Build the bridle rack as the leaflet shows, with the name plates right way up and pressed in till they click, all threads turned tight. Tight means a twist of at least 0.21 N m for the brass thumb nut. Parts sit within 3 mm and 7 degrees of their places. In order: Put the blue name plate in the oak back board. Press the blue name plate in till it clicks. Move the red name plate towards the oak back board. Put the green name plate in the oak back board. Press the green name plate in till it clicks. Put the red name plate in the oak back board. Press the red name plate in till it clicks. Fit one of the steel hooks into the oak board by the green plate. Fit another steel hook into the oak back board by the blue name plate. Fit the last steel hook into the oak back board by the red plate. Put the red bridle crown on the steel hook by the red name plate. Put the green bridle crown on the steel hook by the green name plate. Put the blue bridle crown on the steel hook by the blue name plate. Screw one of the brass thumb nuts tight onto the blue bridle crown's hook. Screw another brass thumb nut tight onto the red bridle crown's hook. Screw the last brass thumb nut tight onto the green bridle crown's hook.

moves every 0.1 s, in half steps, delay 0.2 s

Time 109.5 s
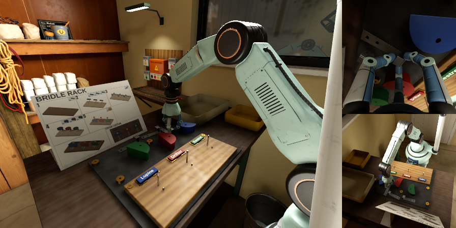C524 R501599428500600500571500430024t500482647i518510647m482510648e545498363

R504460497502500501500
R515436487506500505500
R536422471516498512500i490497496
R557424452527498518500
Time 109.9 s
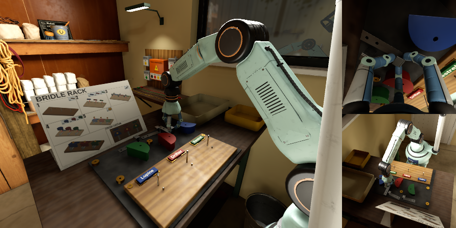C524 R501596427500600500571500430022t500482645i518509646m482509646e546497362

R573438438540498524500
R583454429540496522500
R592466425532496516500
R591476427514498503500
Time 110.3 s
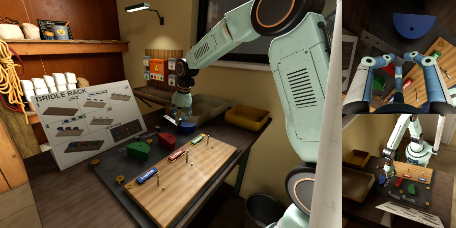C524 R511580419487597520571523433022t500482645i518509646m482509646e561480341

R589482428492498489500
R587486431472498480500
R589490432461496474500
R586492433460496476500m510497495
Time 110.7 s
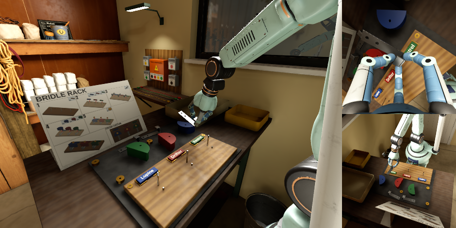C524 R531574403482593532571534438022t500482645i518509646m482509646e576472316

R579496438467498482500
R568498447476498486500i489497496
R551500460484498492500
R531502477
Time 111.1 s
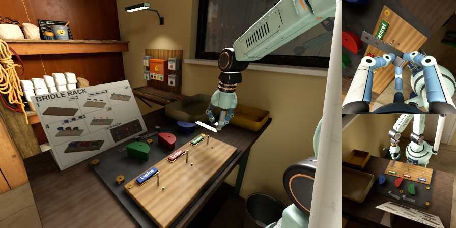C524 R549573388496600507576508435022t500482645i518509646m482509646e577472310

R513506491
R503506499
R500504500
R500502500
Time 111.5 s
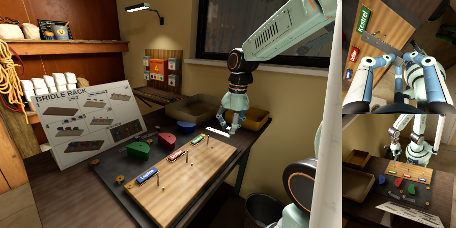C524 R557573382499600501576501435022t500482645i518509646m482509646e576472306

hold
hold
Rm511497496
hold
hold
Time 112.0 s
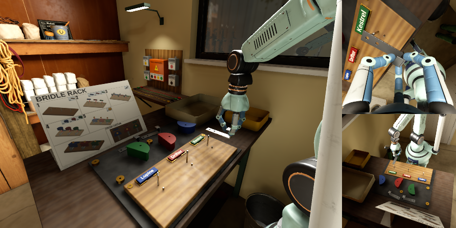C524 R557574382500600500576500435022t500482645i518509646m482509646e576472307

R499508502499500497500
R499518502498502495500
R501520503498502495500
R502518501500502496500m511497496
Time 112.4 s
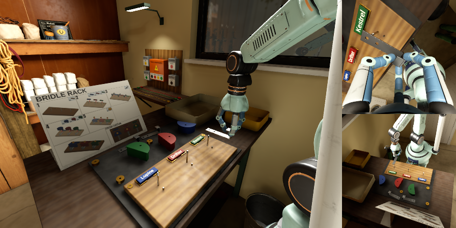C524 R557575382501600500576499435022t500482645i518509646m482509646e576472308

R496518498
R492518498
R494514499t500504498
R498510499i488497495
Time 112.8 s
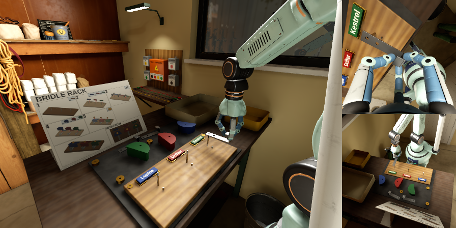C524 R556580382504600499575497434022t500482645i518509646m482509646e576472311

R503508499498500499500
R503508499
hold
hold
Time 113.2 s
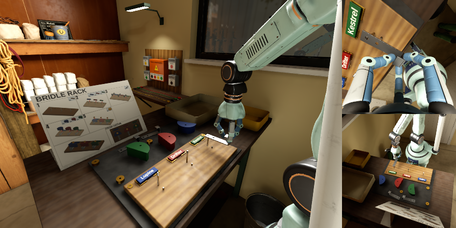C524 R556582382504600498575496434022t500483645i517510646m482510646e575472313

hold
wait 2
R500514500498502499500
R500528500
R500534500498500499500
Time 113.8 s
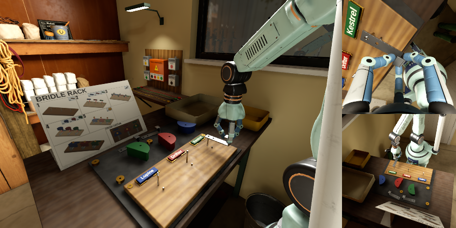C524 R556583382504600498575496434022t500483645i517510646m482510646e575472314

R500532500m512497495
R500526500t500503499
R501522498501500503500
R501516498503500504500
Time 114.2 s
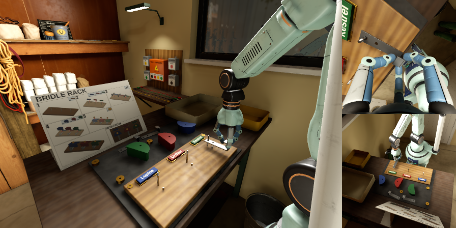C524 R556589382505600497575494434022t500483645i517510646m482510646e573473319

R501514498505500504500
R501514498505500504500
R503512499505500504500
hold
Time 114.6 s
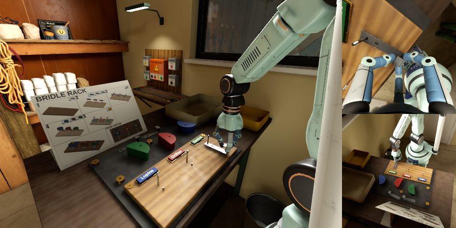C524 R556593382503600498575497434022t500482645i517510646m482510646e573473320

hold
R500500500
hold
hold
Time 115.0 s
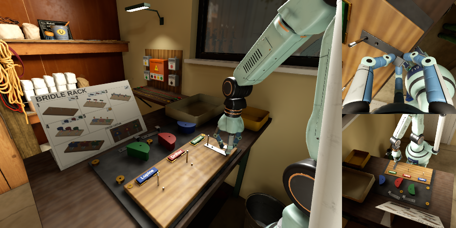C524 R557595382501600500575499434022t500482645i517510646m482510646e573473320

Rt500502499i491498496m509498497
Rt500501500i497499499m503499499
Rt500499500i501501500m499501500
Rt500497500i503502500m497502500
Rt500495500i504503500m496503500
hold
Rt500496500
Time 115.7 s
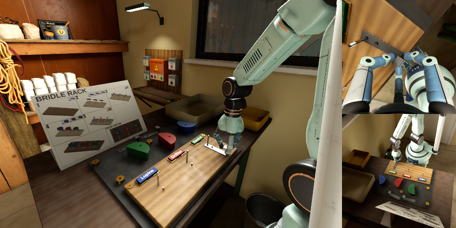C524 R557595382501600500575499434027t500480645i520511646m480511646e573473320

Rt500497500
Rt500497501i501501500m499501500
hold
hold
R498474499t500499500
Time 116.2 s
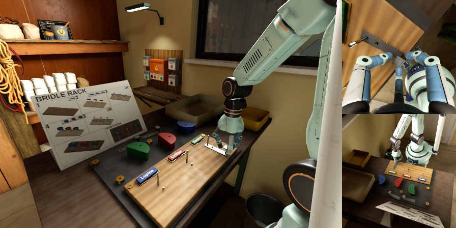C524 R557595382501600500575500434036t500474646i523513646m477513646e573473320

R491448505500496500500
R466442524505482503500
R436452544509466504500
R417468557519456507500
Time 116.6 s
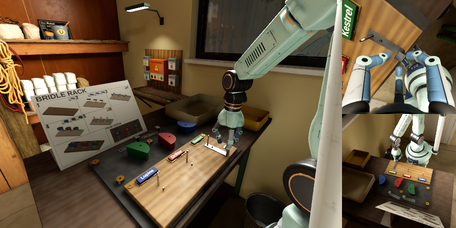C524 R555588383501600501577500436037t500473646i523513646m477513646e574472317

R407482564531450510500
R405494563540450515500
R404500564544450515500
R403504566541448511500
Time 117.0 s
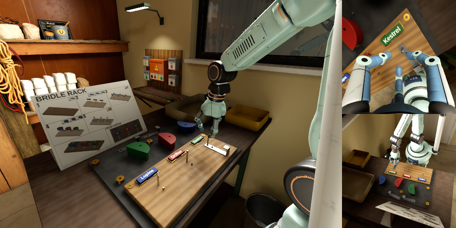C524 R537582396492598517593513466037t500473646i523513646m477513646e574473319

R401506565533450505500
R400510569516450494500
R401510572500450482500
R401512572485450472500
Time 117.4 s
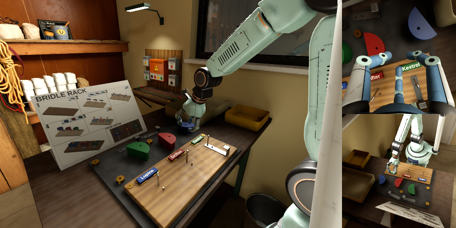C524 R515582410478591536597521507037t500473646i523513646m477513646e570474327

R401512570476452468500
R404512569471454468500
R417510562472458471500
R434508548478466481500
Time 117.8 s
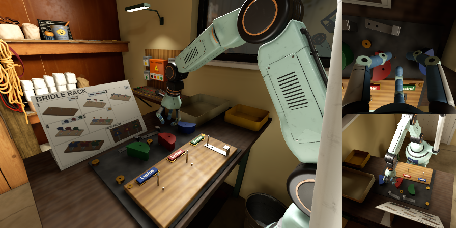C524 R494585425488598516591504541037t500473646i523513646m477513646e553486349

R456508532487476489500
R479506516
R493506505
R499504502
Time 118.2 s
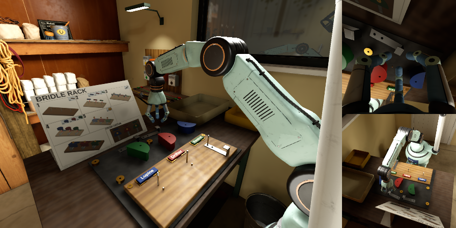C524 R482587433500600500580500560037t500473646i523513646m477513646e536507367

R500504500
R500502500500500500500
hold
hold
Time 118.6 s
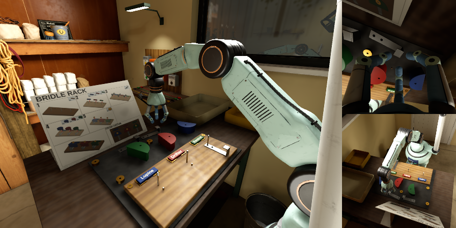C524 R482588434500600500580500560037t500473646i523513646m477513646e536508367

R500516500
R501530498
R503536499
R502536501
R500532500
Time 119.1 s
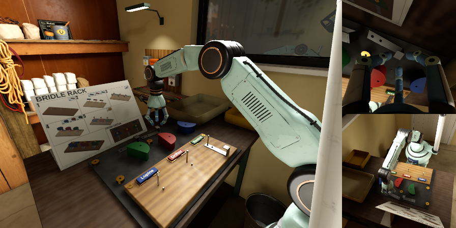C524 R482592434500600500580500560037t500473646i523513646m477513646e535509368

R500526500
R500516500
R500506500
hold
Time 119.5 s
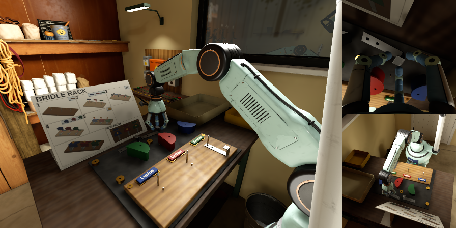C524 R482599434500600500580500560037t500473646i523513646m477513646e535511369

hold
Rt500511500i491495500m510494500
hold
Rt500512500i490494500m510494500
Rt500499499i499499499m502499498
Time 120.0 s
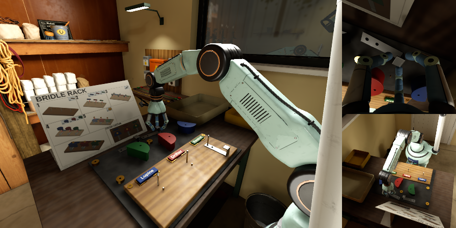C524 R482599434500600500580500560028t500478647i520512646m480511647e534511369

Rt500501497i495498496m506497495
Rt500505496i490496494m511495493
R501486498i491496495m510496495
R501460494500494500500t500505498m509497496
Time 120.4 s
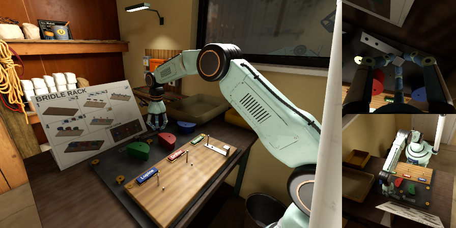C524 R482599434500600500580500560024t500481646i518510646m482509646e534511369

R504438478505472503500
R512430452512438508500i491497496
R517438433518414509500
R519452425524404510500
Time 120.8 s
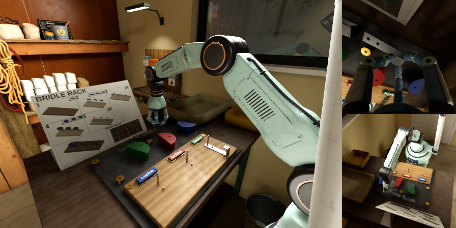C524 R483590430498600503570499572022t500482645i518509645m482509646e536506366

R518466422528400507500
R521474421531400504500
R519480420536400500500i491498496
R521482421538402496500
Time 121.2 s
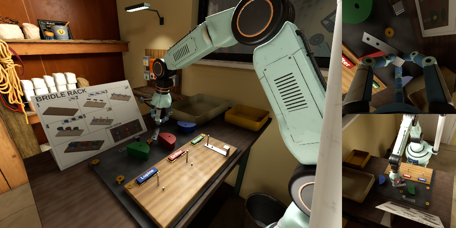C524 R486580415485597517506484599022t500482645i518509645m482509646e549487348

R518486422536402491500
R519486420535402488500
R519488420535404484500m509498496
R518490422533404478500
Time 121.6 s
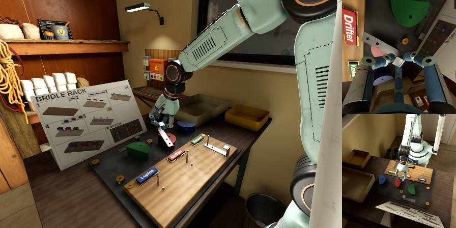C524 R490577398472592528439460569022t500482645i518509645m482509646e563477332

R517492424529402472500
R517492424520404468500
R517492424514404462500
R516492426512404461500
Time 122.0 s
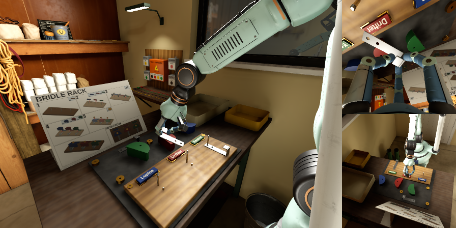C524 R494575381467591527406466500022t500482645i518510645m482509646e575473322

R514494425509400464500m510498496
R514496425504400464500
R514496427502400468500
R514496425501398470500
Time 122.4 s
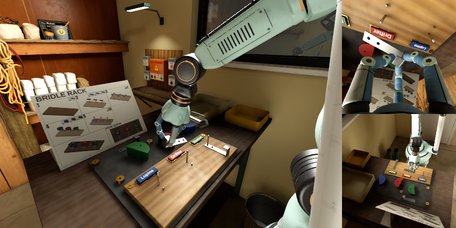C524 R497573364477596515426493434023t500482645i518510645m482509646e580472320

R515496423500398473500
R515496423500396478500
R514498425497396483500
R515498423498396486500
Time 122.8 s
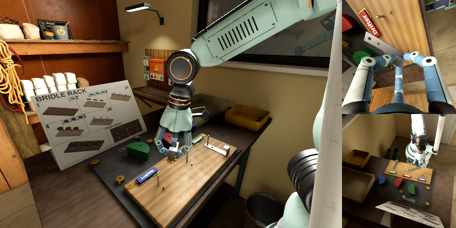C524 R501573347492600505492504400023t500482645i518510645m482510646e581472321

R514500429498404490500
R512500444498422495500
R507502463497450496500
R502506483498478499500
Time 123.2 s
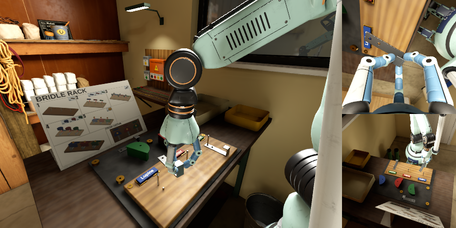C524 R505573331499600501561501421023t500482645i518510645m483510646e583473323

R500508496498494499500
hold
R499502502
hold
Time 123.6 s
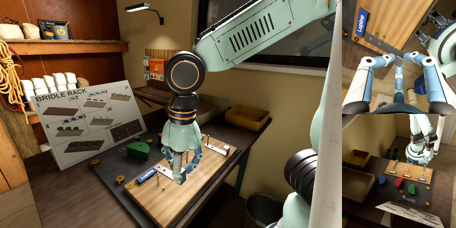C524 R505574328500600500573500432023t500482645i518510645m483510646e583473324

R500500500
hold
Ri490498496
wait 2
R501512503502502501500
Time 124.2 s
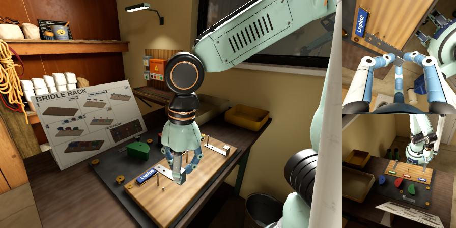C524 R505574328500600500573500432023t500482645i518510645m483510646e583473324

R499524502504502502500
R496526500
R494520499
R496514500
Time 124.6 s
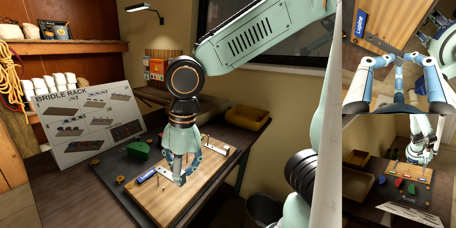C524 R505577328500600501572501431023t500482645i518510645m482510646e582473324

R500510500
R501510498
R501508498
R500504500
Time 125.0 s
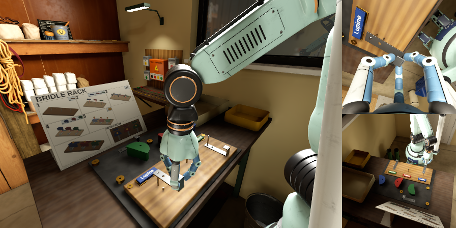C524 R504580328500600501572501431023t500482645i518510645m482510646e579473324

R502502501
hold
hold
hold
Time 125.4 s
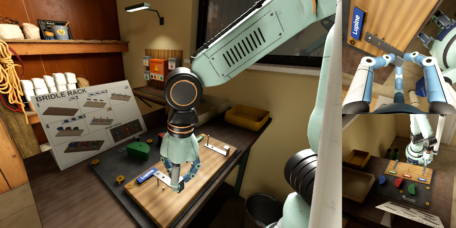C524 R504582328499600501572501431023t500482645i518510645m482510646e579473324

R501512498501500503500
R501524498
R503530499
R502530501501500503500
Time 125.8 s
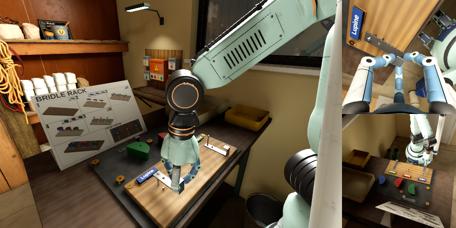C524 R504583328498600502572502431023t500482645i518510645m482510646e579473324

R503528499
R501522498503498504500
R501518498
R501516498503500504500
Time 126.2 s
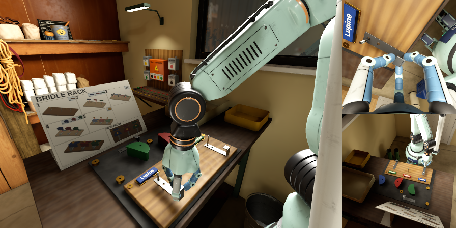C524 R505590328497600502572504431022t500482645i518510645m482510646e575473325

R501514498
R504512497503500504500
R503512499505500504500
R501510498
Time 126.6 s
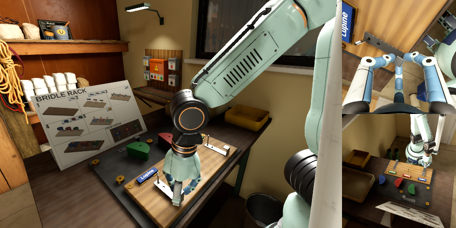C524 R505593327495600504573507431022t500482645i518510645m482510646e574473325

R500506500502500501500
R500502500i490497496
Rt500503498
hold
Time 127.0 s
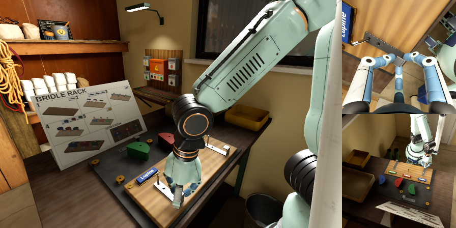C524 R505595327493600506572509432022t500482645i518510645m482510646e573473325

hold
Rt500502499i495499498m505499498
Rt500500501i499500500m500500501
Rt500498500i502501500m498501500
Rt500496500i503502500m497502500
Ri503502500
hold
